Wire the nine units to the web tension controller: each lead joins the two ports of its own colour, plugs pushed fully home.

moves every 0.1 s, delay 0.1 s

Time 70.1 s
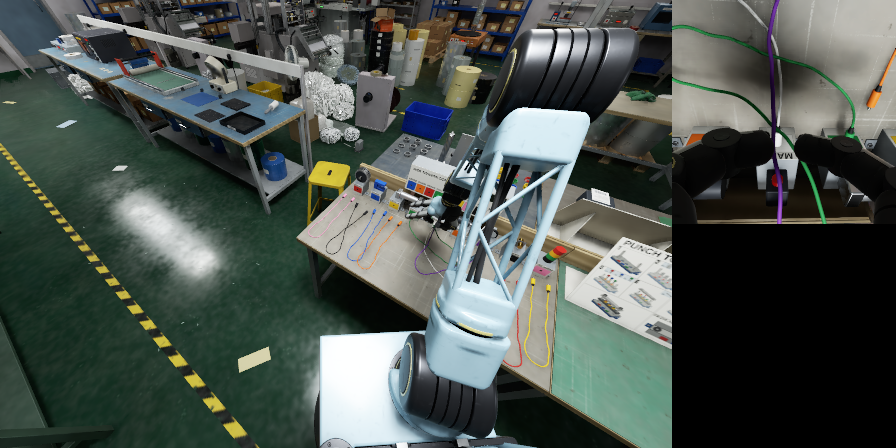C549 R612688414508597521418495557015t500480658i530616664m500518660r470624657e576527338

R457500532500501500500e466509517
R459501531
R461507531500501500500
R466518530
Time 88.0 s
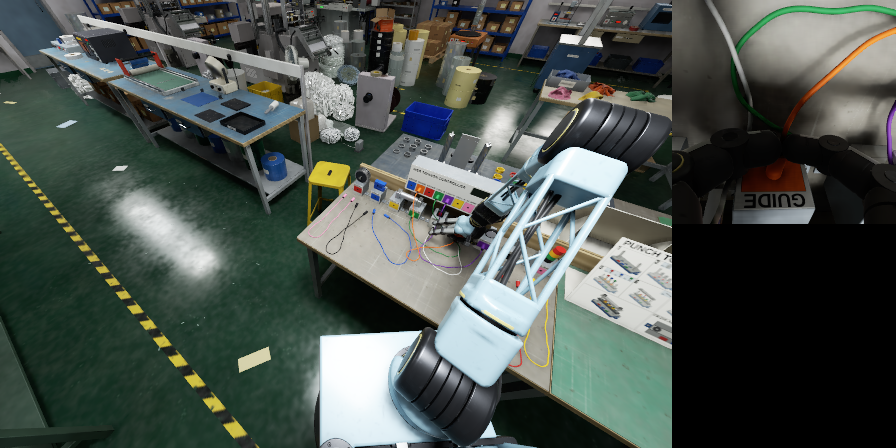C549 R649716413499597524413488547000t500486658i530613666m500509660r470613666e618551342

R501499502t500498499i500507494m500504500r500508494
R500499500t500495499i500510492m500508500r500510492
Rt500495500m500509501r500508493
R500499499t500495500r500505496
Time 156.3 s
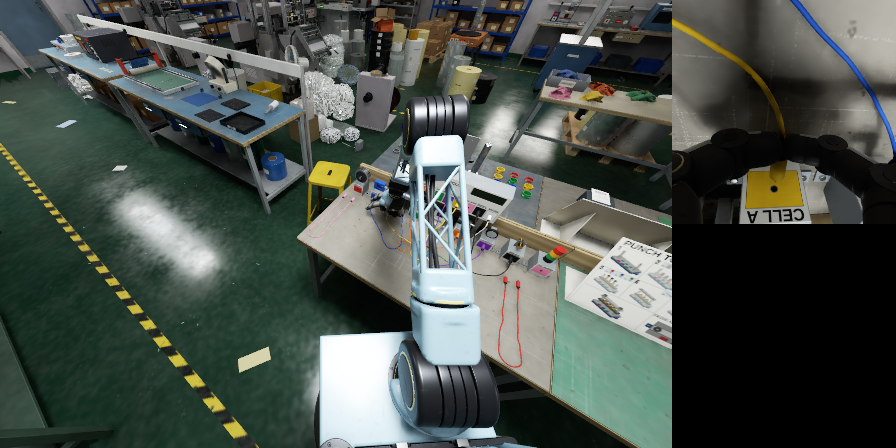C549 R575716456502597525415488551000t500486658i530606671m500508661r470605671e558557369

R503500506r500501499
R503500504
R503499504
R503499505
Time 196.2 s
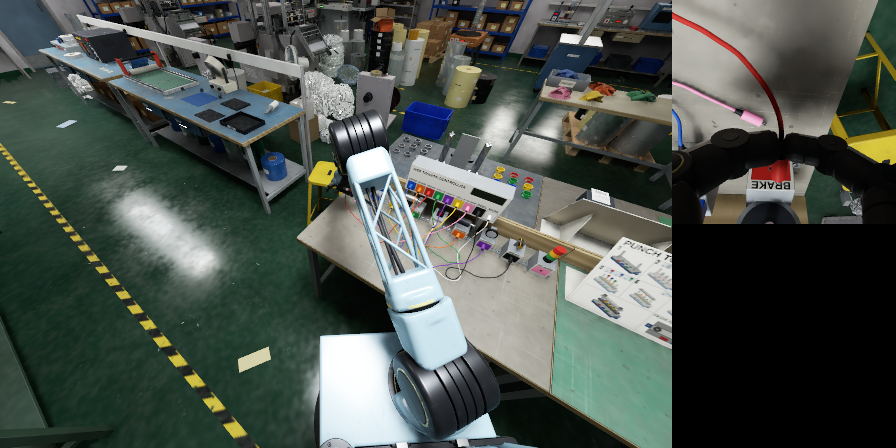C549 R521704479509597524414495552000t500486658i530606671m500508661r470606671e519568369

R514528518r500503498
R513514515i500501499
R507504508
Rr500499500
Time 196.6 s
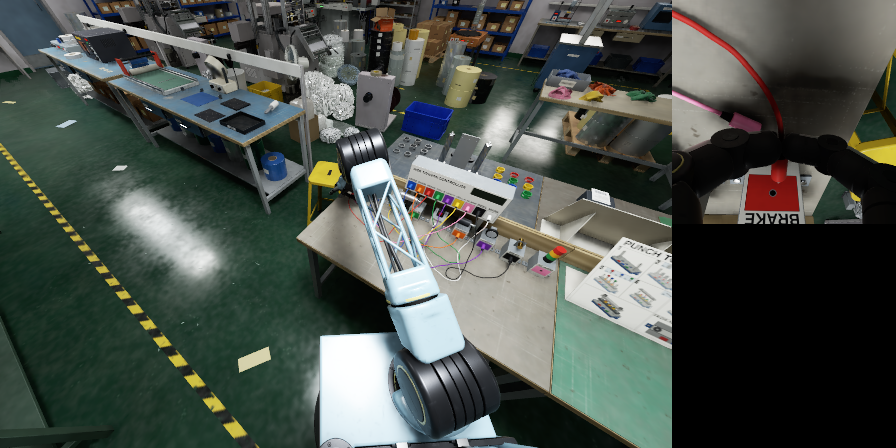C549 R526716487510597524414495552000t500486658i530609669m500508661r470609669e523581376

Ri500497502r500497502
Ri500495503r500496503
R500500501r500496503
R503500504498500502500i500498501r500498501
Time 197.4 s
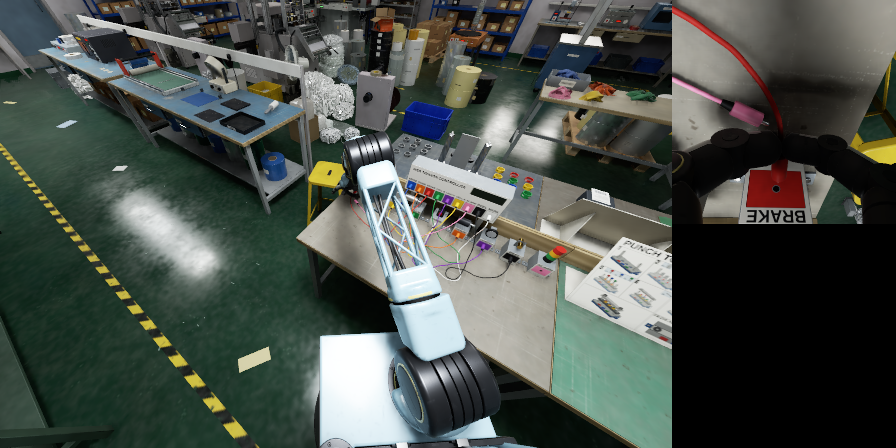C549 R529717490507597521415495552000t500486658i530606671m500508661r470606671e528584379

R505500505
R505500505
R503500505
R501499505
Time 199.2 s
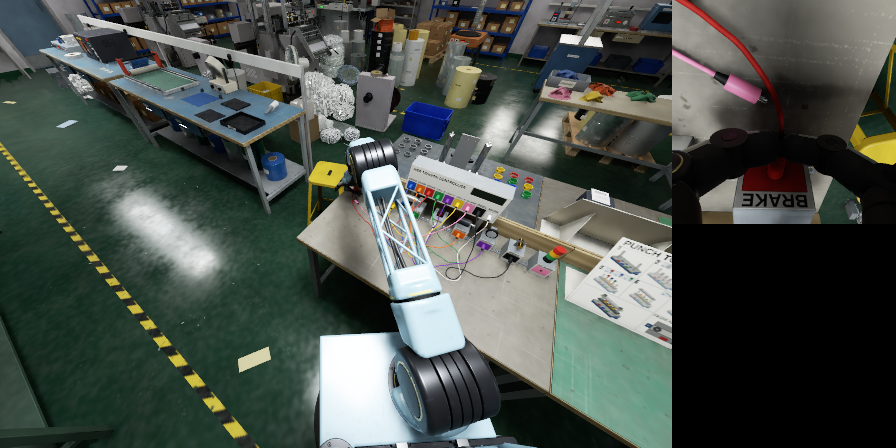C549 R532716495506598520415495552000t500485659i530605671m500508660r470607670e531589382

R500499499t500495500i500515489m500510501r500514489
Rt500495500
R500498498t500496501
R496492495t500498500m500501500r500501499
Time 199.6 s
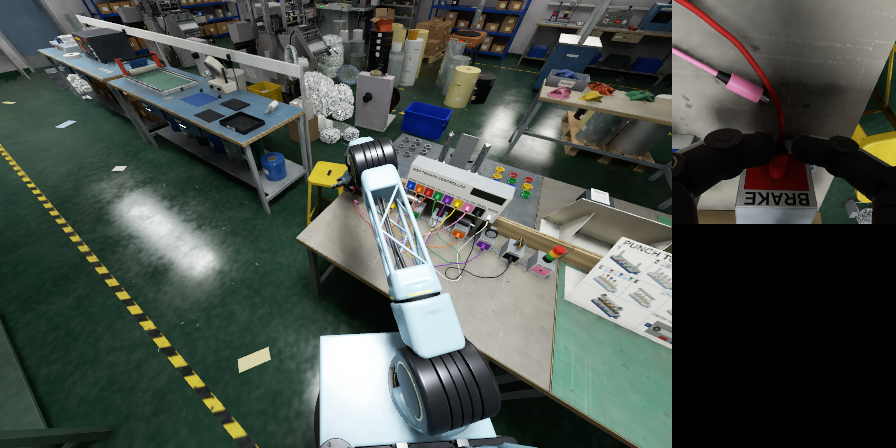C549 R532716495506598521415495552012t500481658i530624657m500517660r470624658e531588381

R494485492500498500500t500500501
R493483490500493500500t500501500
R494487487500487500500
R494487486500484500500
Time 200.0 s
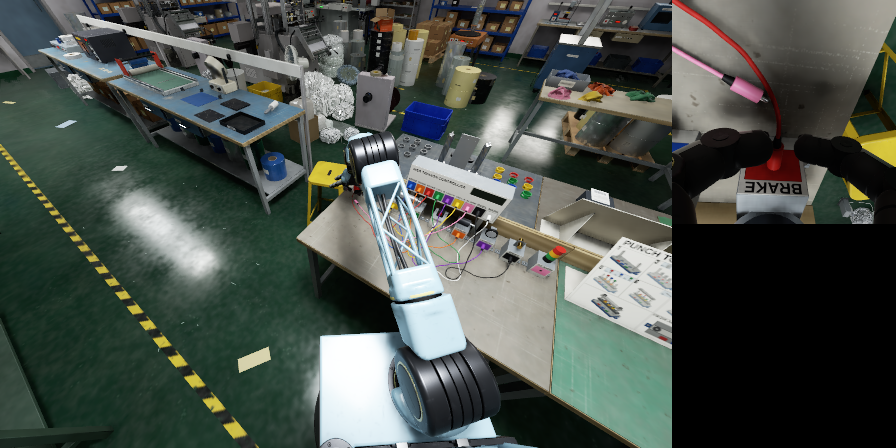C549 R529711491505598521411495546015t500480658i530625657m500518660r470625657e531580378

R493486485499482500500
R493486484499482500500e510478491
R493486484500482500500
R492485483500482500500
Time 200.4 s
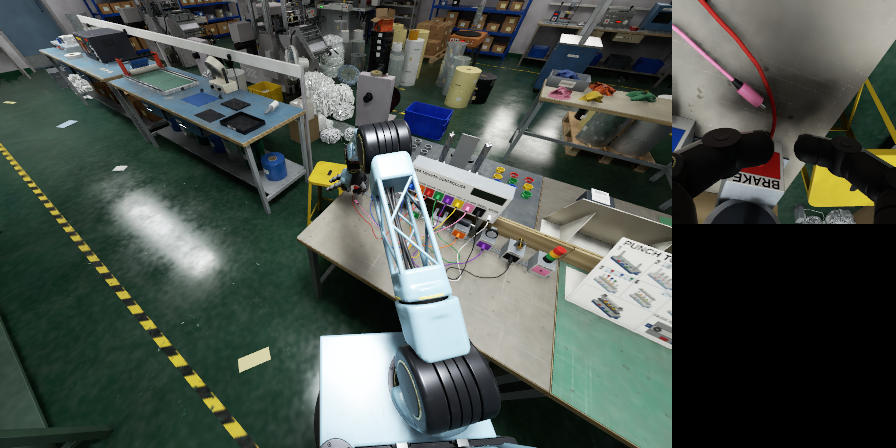C549 R526706486500598522403495524014t500480658i530625657m500518660r470625657e534572375

R494485482499482500500
R497487483499482500500
R499489486499482500500
R503492488499482500500
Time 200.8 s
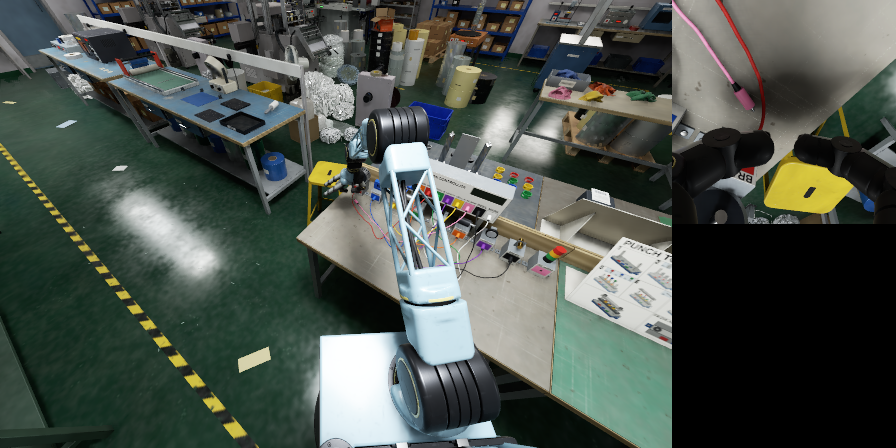C549 R523700479495598521400495497014t500480658i530625657m500518660r470625657e540563371

R507494490500481500500
R509497491500481500500
R511499493499482500500
R512502496499483501500
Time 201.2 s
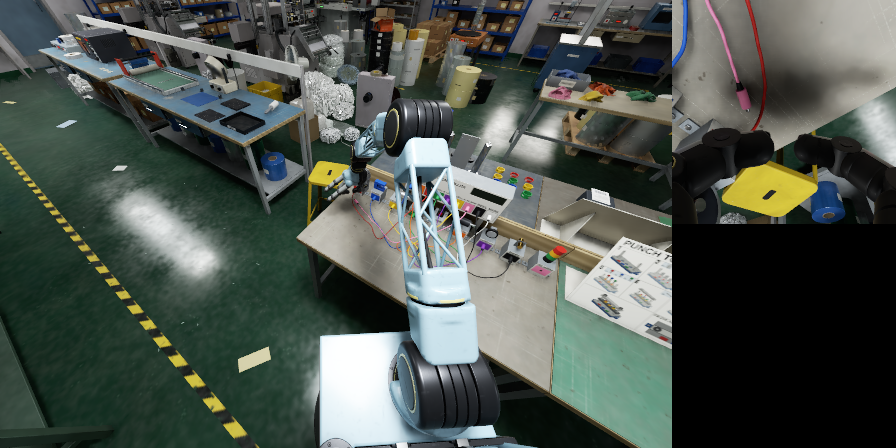C549 R526697474489598519405496469014t500480658i530625657m500518660r470625657e550559370

R515507500499484501500
R521519508500490500500
R524529514
R519528514
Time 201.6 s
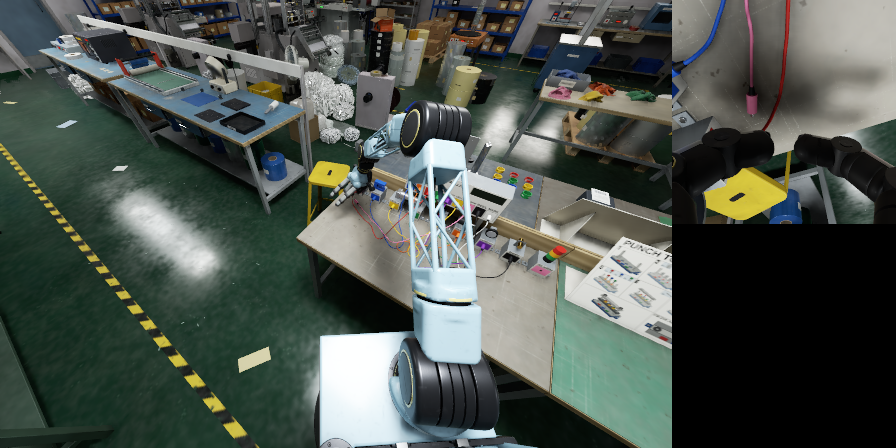C549 R532700474485598516414495450014t500480658i530625657m500518660r470625657e560563373

R512519511
R504508506
R501503502
hold
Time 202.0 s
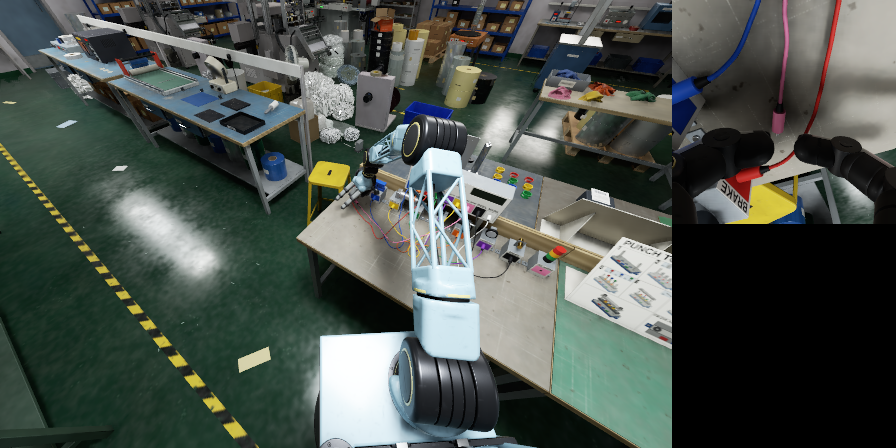C549 R538709479485598515414495450014t500480658i530625657m500518660r470625657e564571377

hold
R500506500
R499514500500501500500
R499523500e494513507
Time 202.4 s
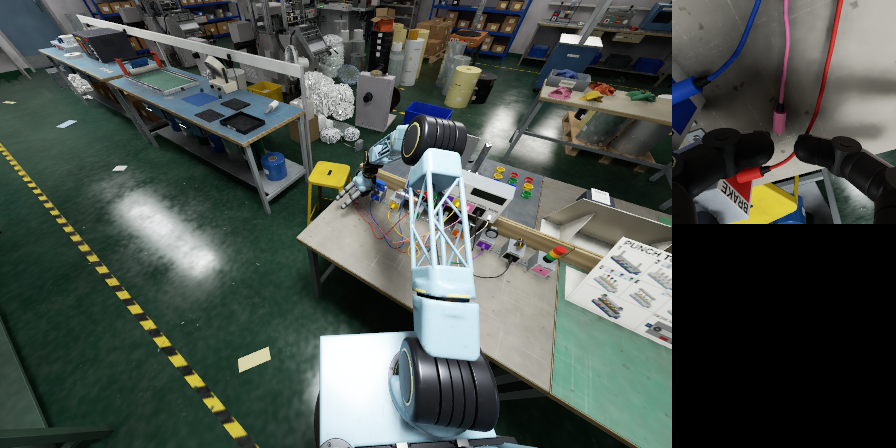C549 R538711479485598516414495450014t500480658i530625657m500518660r470625657e564573378

R499528500
R499527500
R500522500
R500515500
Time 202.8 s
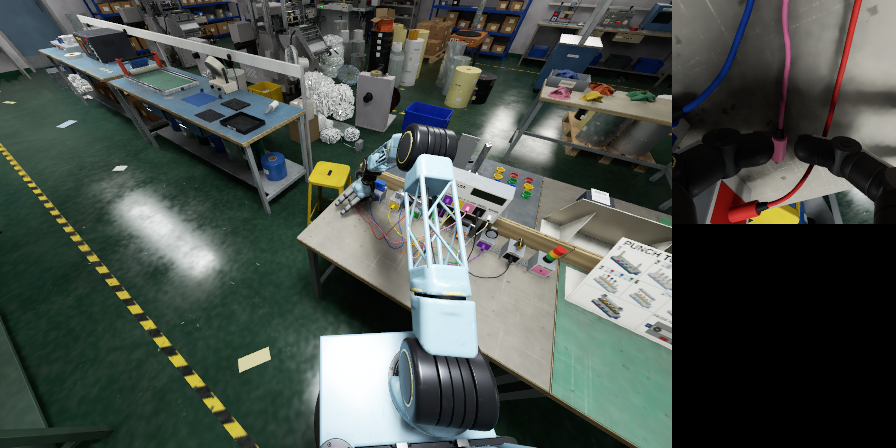C549 R538721479485598515413495450014t500480658i530625657m500518660r470625657e562579380

R500510500
hold
R500502499
hold
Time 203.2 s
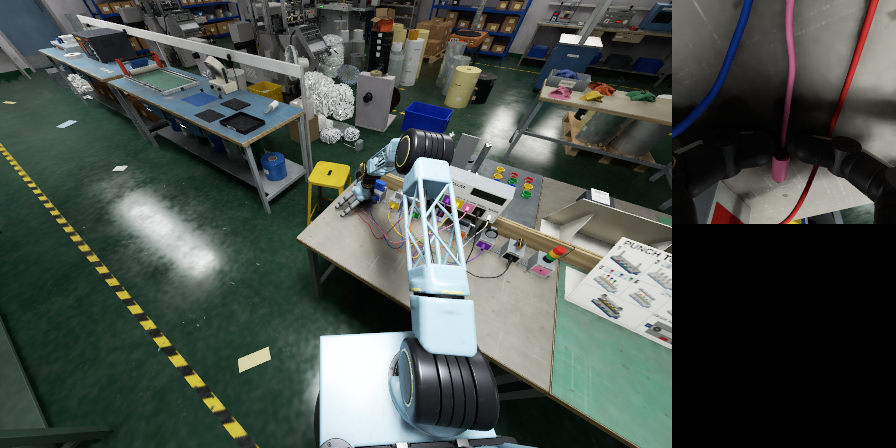C549 R538725479485598516413495450014t500481657i530625657m500518660r470625657e562582382

R499502499500501500500t500499501
hold
R499502499500500500500
R500502499t500501501m500498500
Rt500504501m500495500
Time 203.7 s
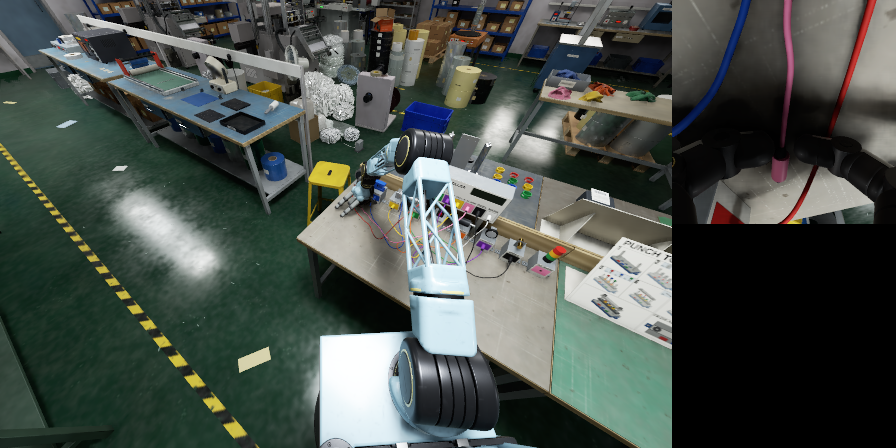C549 R537725479486598516413496451014t500481657i530625657m500518660r470625657e562582381

hold
Rt500504500m500495500
Rt500503500m500495500
Rt500503500m500495500
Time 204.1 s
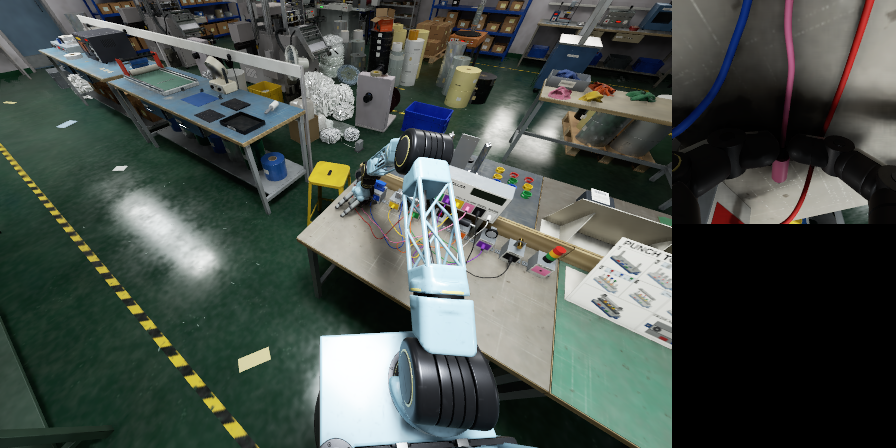C549 R538725479486598516413496451005t500484657i530625657m500512660r470625657e562581381

Rt500503501m500495500
Rt500499501m500499500
Rt500502499i500499501m500495498r500498502
Ri500496503m500494497r500494505
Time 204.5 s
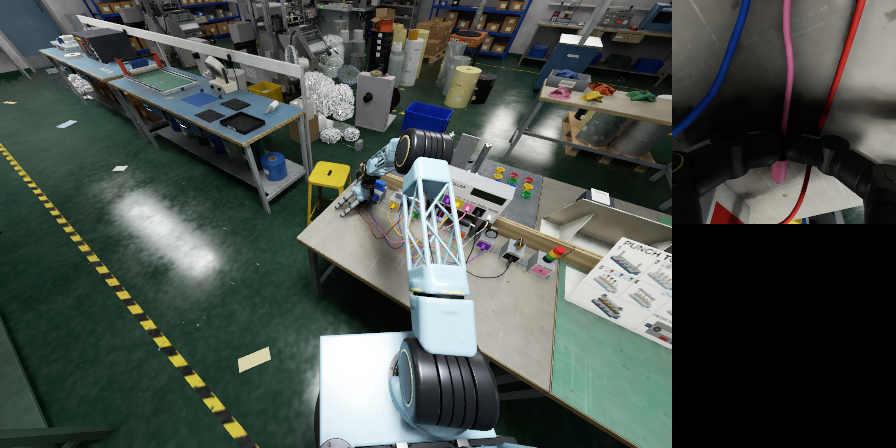C549 R537725479486598516413496451000t500486657i530625657m500510660r470624657e562581381

R500500499i500494505r500493506
R501493497i500495504
R502484495i500492506r500494504
R503472488500502500500t500503499i500493506r500495504
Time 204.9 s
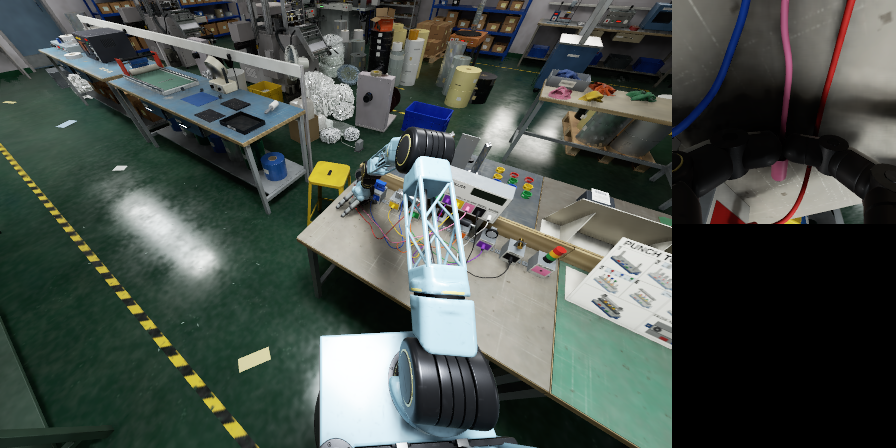C549 R538724478486598516413495451000t500486657i530619662m500509660r470618663e562580381

R504465482500504500500i500492506r500493505
R504460475500505500500i500494504r500492505
R505457471500506500500i500498502r500494504
R507457468500507501500i500497502r500495503
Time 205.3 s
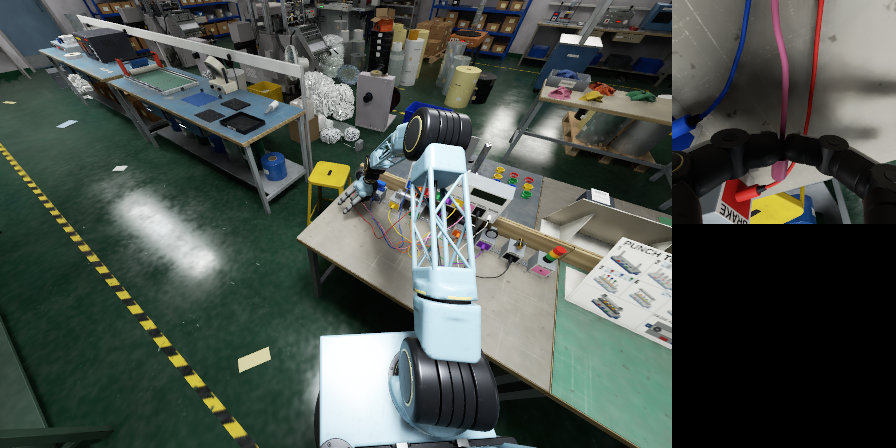C549 R539709470487598518410496456000t500486658i530610669m500509660r470609669e563566374

R510459467500507501500i500497502r500495503
R518465465499508501500i500499500r500497502
R526472464499508501500r500499500
R534482464499508501500i500500499r500503498e511471472
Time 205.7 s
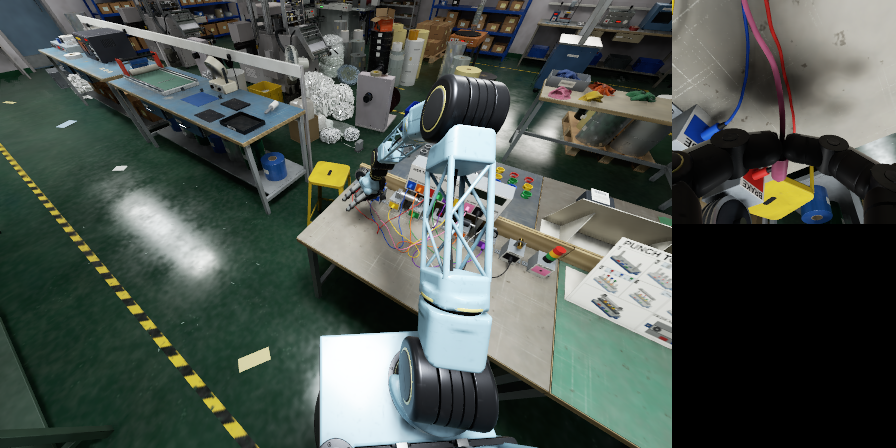C549 R545692456488597520406495467000t500486658i530608670m500509660r470605672e565547360

R540490466499507500500r500504497e514477476
R542496468500507500500i500501500e519483479
R545499469500507500500e522486480
R545500468499507501500i500499501r500499501e523488481
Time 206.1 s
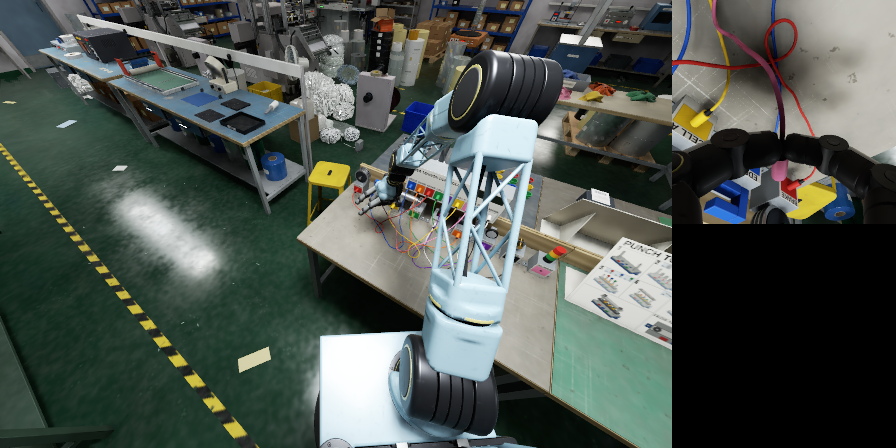C549 R562688441489597522403494477000t500486658i530610669m500509660r470608669e571536349

R544500469499507501500r500497502
R544501468500507500500r500496503
R544500469500507500500i500497502r500496502
R543500469500507500500i500496502r500497502
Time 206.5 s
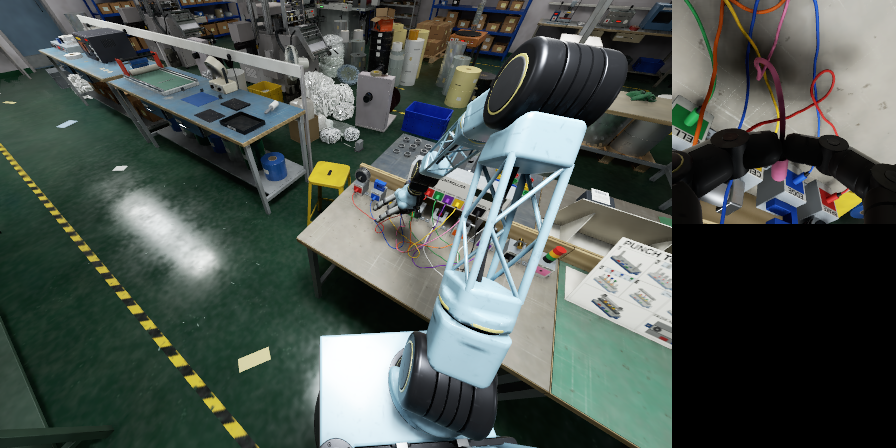C549 R581689428491597523401494487000t500486658i530608670m500509660r470606671e581531341

R544500469500507501500
R544500468500507501500
R545500469500507500500
R544500469500506500500
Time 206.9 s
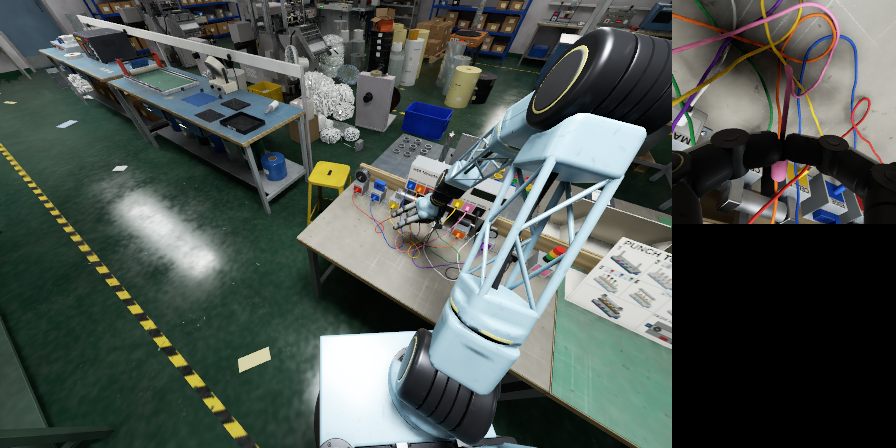C549 R599688415492597524400492497000t500486658i530603672m500509660r470603672e592528332

R544500469500506500500
R544500468500507501500e519496479
R543500469499507501500e518497480
R543500469499507500500e520498479
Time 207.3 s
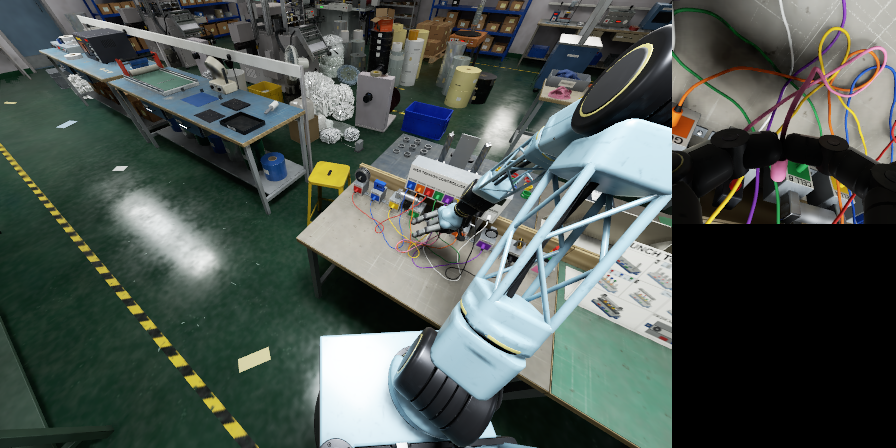C549 R618688402494596526401491507000t500486658i530603672m500509660r470603672e602526322

R544500469500507500500e521499478
R545500469500507500500e520499477
R544500469500507500500e519500478
R543500469500507500500e518501478
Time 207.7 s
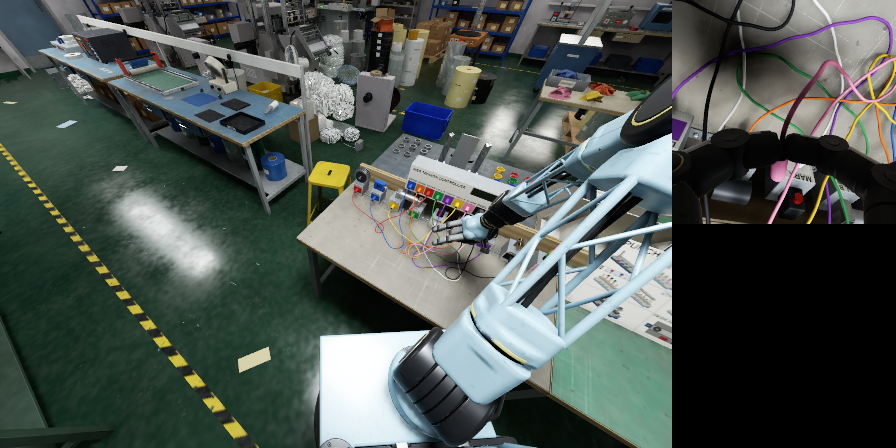C549 R639688387496596526402491518000t500486658i530603672m500509660r470603672e613525310

R543500468500507500500e518501478
R544500468500507500500e518502478
R544500469501507500500e517503479
R544500469501507501500e516504480
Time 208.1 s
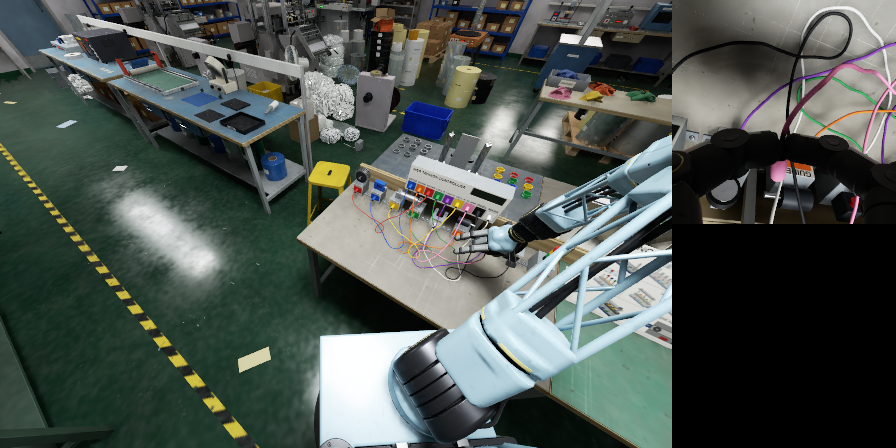C549 R656688375498596527404491527000t500486658i530603672m500509660r470603672e619526303

R544500469500507501500
R544500469500507500500
R544500469500507500500
R543499468500507500500
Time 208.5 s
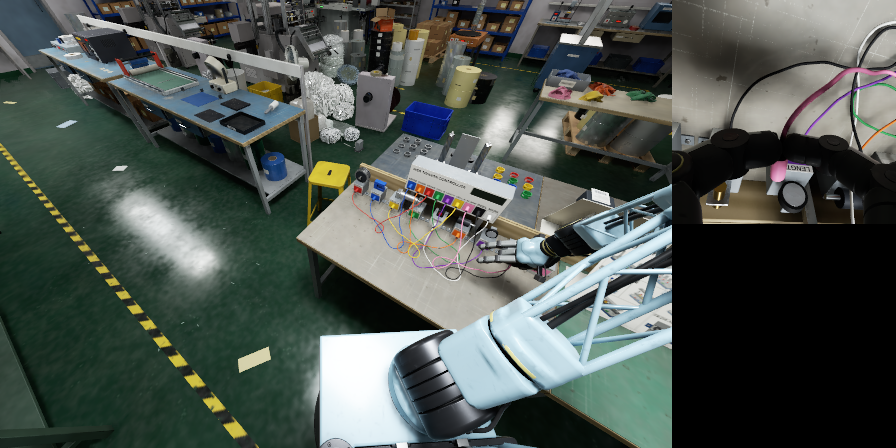C549 R675688362500596528408489537000t500486658i530603672m500509660r470603672e626528294

R543500469500507500500
R543501470500507500500
R544504471500507500500
R543515478500507500500
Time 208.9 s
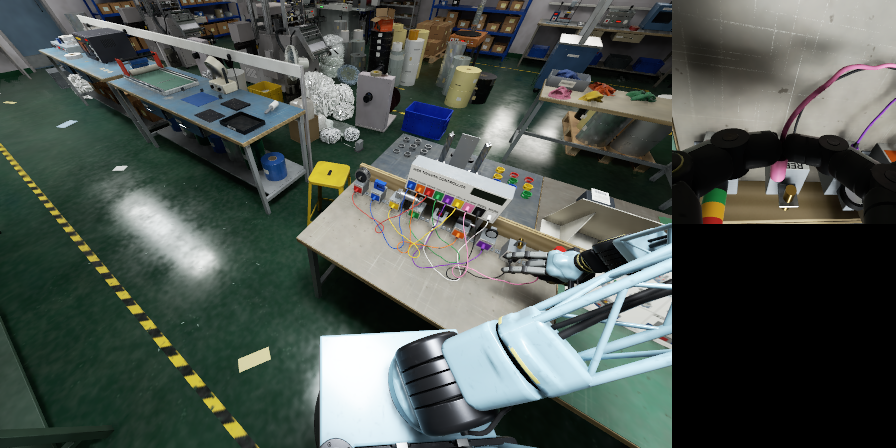C549 R693689349502596528412488546000t500486658i530603672m500509660r470603672e633531287

R539527488500506500500
R530538502i500499501r500499500
R521544511e531535514
R515544517i500500499r500501499e527536518
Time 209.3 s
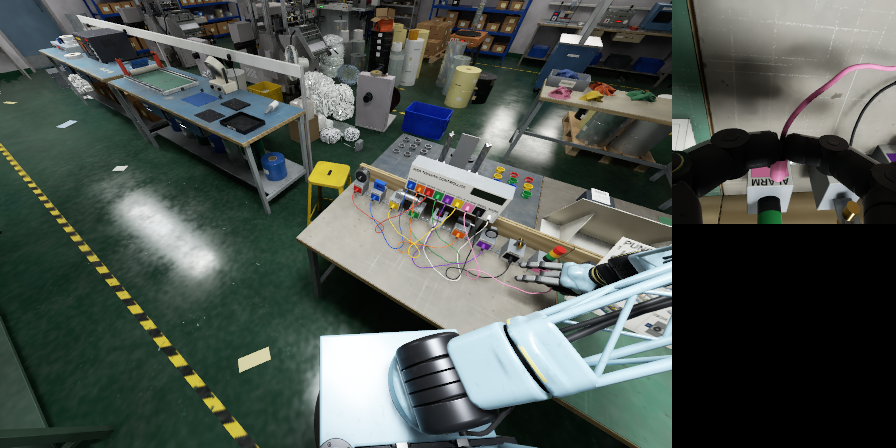C549 R708701346503596528415487552000t500486658i530603672m500509660r470602673e645542285

R513540520501500499500i500502499r500503498e522533518
R512527519i500504498r500504498e515526516
R510514517i500505497r500505498e508516513
R505505510i500504498r500504498e503507508
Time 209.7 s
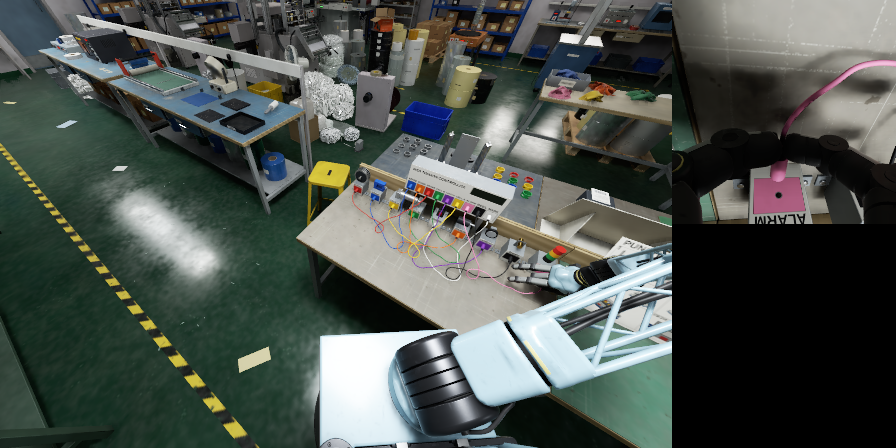C549 R715716354503596528415487551000t500486658i530606671m500509660r470607670e655557294

R501501504i500502499e501502503
Ri500498501r500499500
Ri500498501r500497501
R500500501i500497501r500496502
R501499506i500498501r500498501
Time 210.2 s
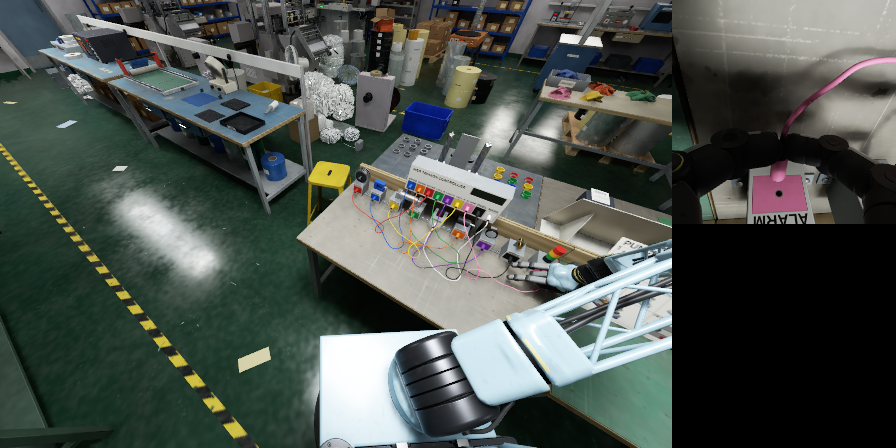C549 R715716355503596529415488552000t500486658i530606670m500509660r470607670e655557294

R503499511499500500500i500499500
R504499511i500501500r500501499
R504500509i500502499r500502499
R504499506
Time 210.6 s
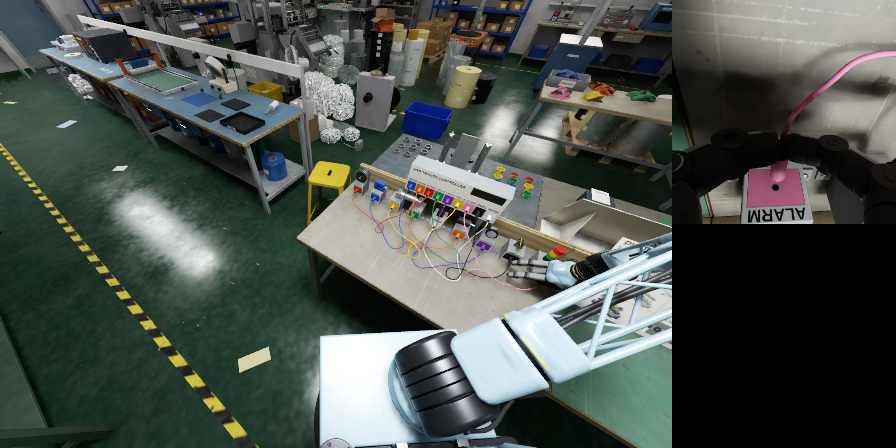C549 R716716358503596528415488552000t500486658i530605671m500509660r470605671e655558297

R503500505
R503500505
R503499504
R502499505
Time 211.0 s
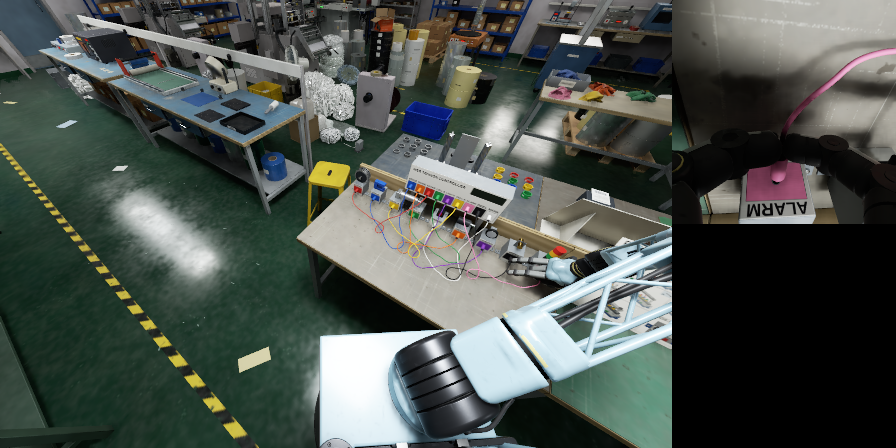C549 R718716361503596528415488552000t500486658i530607670m500509660r470607670e655560299

R502499506
R503499507m500494497
R504498508t500504498m500493496
R505498509t500505497i500499500m500492496r500499501
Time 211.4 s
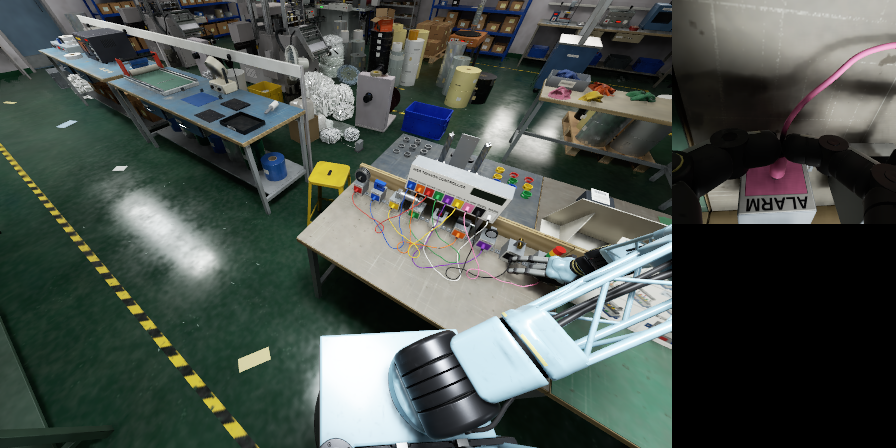C549 R718716362503596528415488552000t500485658i530607670m500509660r470607670e655560301

R505498510
R505498510t500506496m500491495
Rm500490495
Rt500507496i500500501m500490494
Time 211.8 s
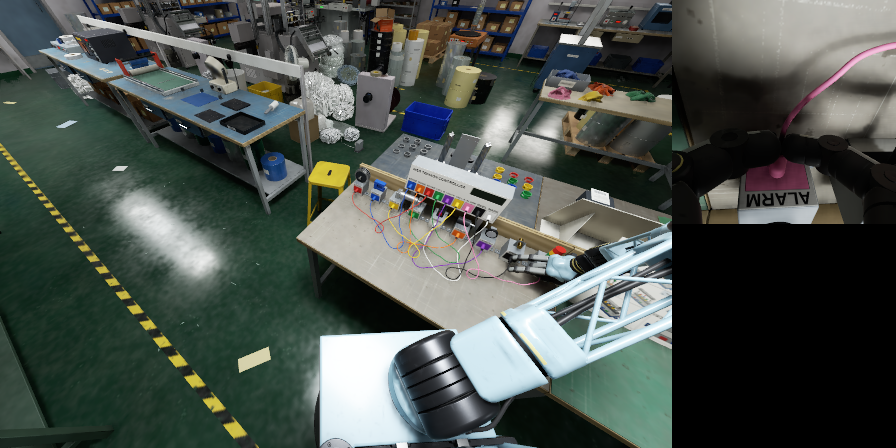C549 R719716364503596527416488552000t500485658i530606670m500509660r470606670e655561302

Ri500499501m500489494r500498501
hold
R501498504t500500499i500503498m500498499r500503498
R500498503t500486505i500513491m500517506r500506496
R499499501t500477507i500518487m500531509r500516489
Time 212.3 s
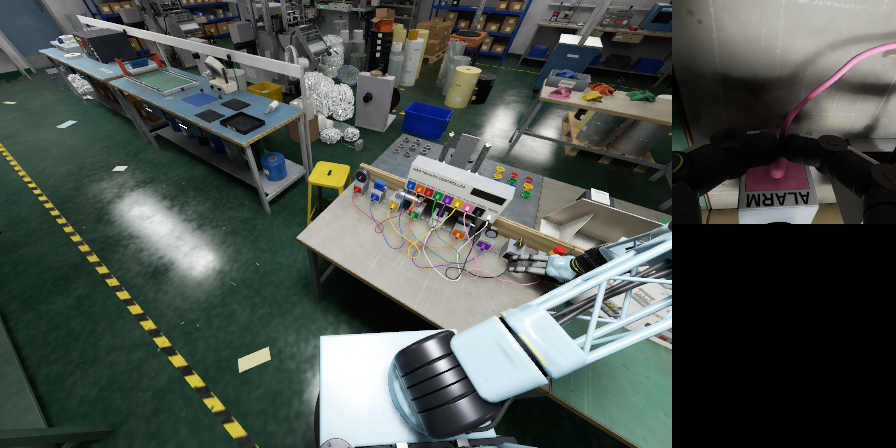C549 R719716364503596528415488552000t500485658i530607670m500508660r470607670e655561302

R499499500t500474508i500516488m500531508r500515489
R500501498t500478506i500509493m500519504r500512490
R500499498t500489502
R497492496
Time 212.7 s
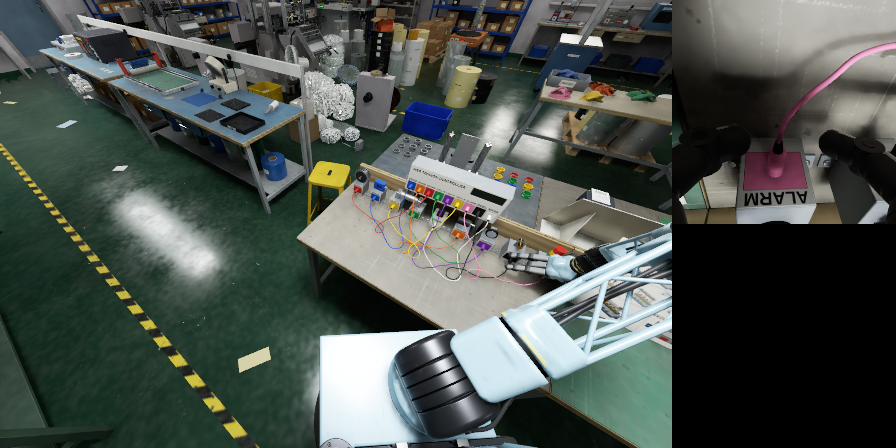C549 R719716363503596528415488552057t500460666i530625657m500539669r470622659e655560301

R494484492r500502499
R488475483
R483469475499500500500
R479465470498500500500
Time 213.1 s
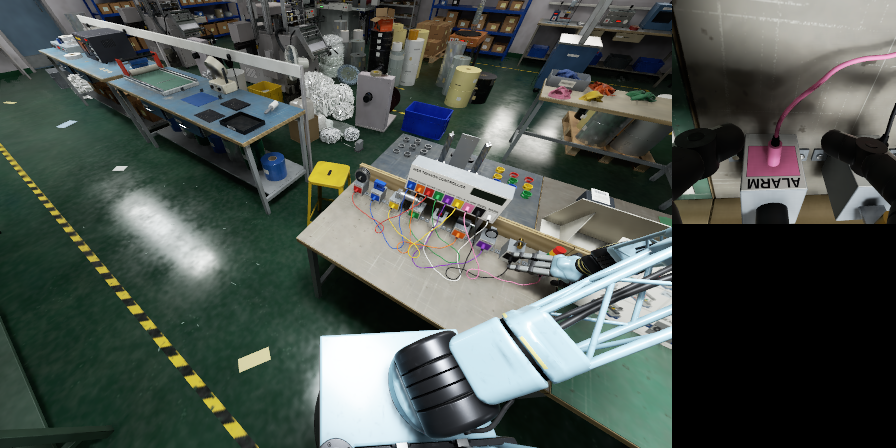C549 R716708358504596528415488552060t500457667i530625657m500540669r470625656e652555297

R477462471498499500500
R476460472
R475458474498500500500
R475456477e460463489
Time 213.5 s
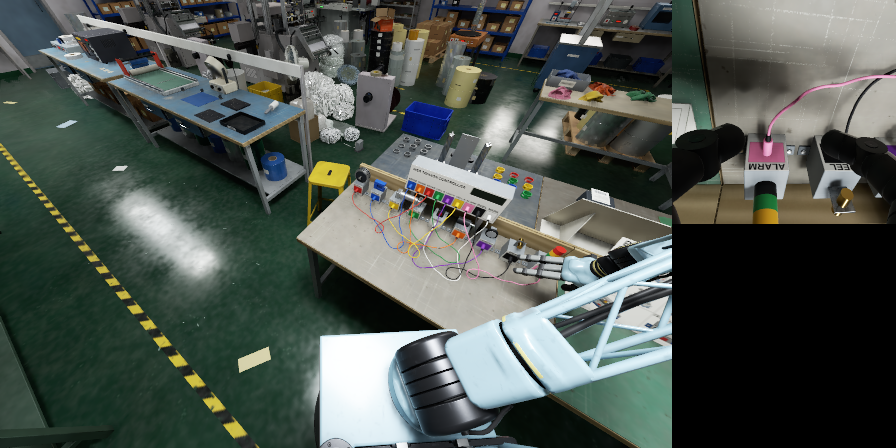C549 R705690345505597525415491552060t500457666i530625657m500540669r470625657e637535287

R474455480498500500500
R475455481498500500500
R475455481498500500500
R475455482
